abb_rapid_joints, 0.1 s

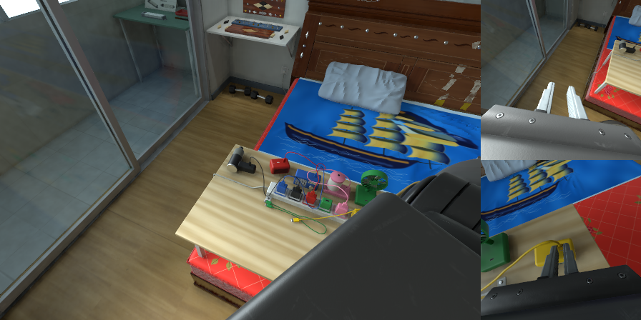R joints -10 76 -98 74 34 -41 -23, 45 -800 834, 24 -67 -70, -94 -33 0, 11. L joints 97 70 -116 117 -20 -13 78, 573 329 1146, 65 -44 -62, -66 -72 -19, 25. Torso joints 908. Base. Head -35 48. Camera 115 -43 1602, 55 -39 -74, -57 -82 0
T_ROB_R: MoveAbsJ [-10.0,75.8,-98.5,73.5,34.2,-41.5,-22.7], vmax, fine, tool0;
T_ROB_R: g_MoveTo 11.0;
T_ROB_L: MoveAbsJ [97.1,69.9,-115.8,116.8,-19.7,-13.0,78.3], vmax, fine, tool0;
T_ROB_L: g_MoveTo 25.5;
Set_torso [907.6];
Set_base [0.0,0.0,0.0];
Set_head [-35.0,47.9];

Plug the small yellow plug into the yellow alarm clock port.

T_ROB_R: MoveAbsJ [-9.9,75.1,-98.3,72.2,33.4,-40.4,-22.0], vmax, fine, tool0;
T_ROB_R: g_MoveTo 0.0;
T_ROB_L: MoveAbsJ [97.3,69.7,-115.7,117.0,-19.9,-13.3,78.6], vmax, fine, tool0;
